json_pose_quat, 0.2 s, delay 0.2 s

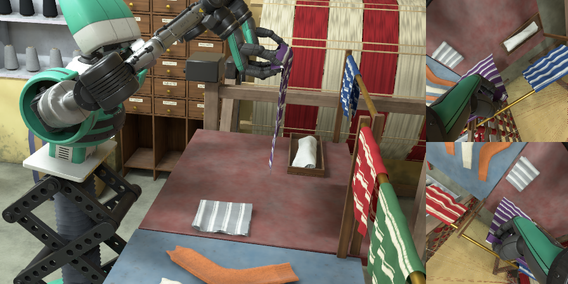R 605 -127 1255, 99 0 -14, -14 0 -99, 0, tips 15 43 122, 21 55 125, 4 52 124, -13 51 122, -27 53 110. L 613 111 1256, 99 1 -15, 15 0 99, 0, tips 15 -43 122, 22 -55 125, 4 -54 124, -13 -51 122, -27 -53 109. Base. Camera 644 -1249 1513, -15 91 -39, 98 18 3
{"right": {"position": [0.605, -0.127, 1.255], "rotation": [0.466, -0.532, 0.534, -0.463], "gripper": 0.000, "thumb": [0.015, 0.043, 0.122], "index": [0.021, 0.055, 0.125], "middle": [0.004, 0.052, 0.124], "ring": [-0.013, 0.051, 0.122], "little": [-0.027, 0.053, 0.110]}, "left": {"position": [0.613, 0.111, 1.256], "rotation": [0.456, 0.535, 0.538, 0.465], "gripper": 0.000, "thumb": [0.015, -0.043, 0.122], "index": [0.022, -0.055, 0.125], "middle": [0.004, -0.054, 0.124], "ring": [-0.013, -0.051, 0.122], "little": [-0.027, -0.053, 0.109]}, "base": [0.000, 0.000, 0.000]}

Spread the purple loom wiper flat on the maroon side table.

{"right": {"position": [0.603, -0.126, 1.257], "rotation": [0.466, -0.532, 0.533, -0.464], "thumb": [0.016, 0.047, 0.121], "index": [0.021, 0.051, 0.124], "middle": [0.004, 0.051, 0.124]}, "left": {"position": [0.610, 0.112, 1.257], "rotation": [0.457, 0.534, 0.538, 0.465], "thumb": [0.016, -0.048, 0.120], "index": [0.020, -0.051, 0.124], "middle": [0.004, -0.053, 0.124], "ring": [-0.013, -0.052, 0.122], "little": [-0.027, -0.054, 0.109]}, "base": [-0.051, 0.034, 0.001]}
